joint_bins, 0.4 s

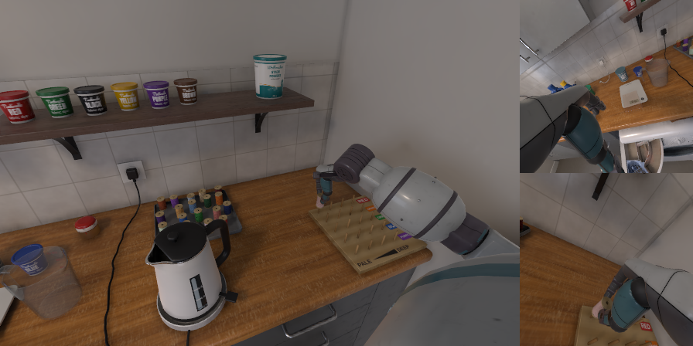R joints -10 59 29 113 36 -73 43, 521 -679 102, 8 -6 -99, 81 -58 10, 11, tips 22 37 152, 23 81 154, 9 56 79. L joints 9 66 34 134 72 -98 29, 447 455 326, 0 0 -100, -100 0 0, 119, tips 21 14 152, 30 -130 154, 6 -130 154. Torso joints 553. Base. Head -39 32. Camera 119 -57 631, 66 -54 -52, -64 -77 0

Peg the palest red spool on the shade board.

126 123 119 123 119 139 130 27 127 120 130 127 136 130 128 128 128 128 128 128 128 128 128 128 255 128 128 128 128 128 128 128 128 128 128 128 128 128 128 128
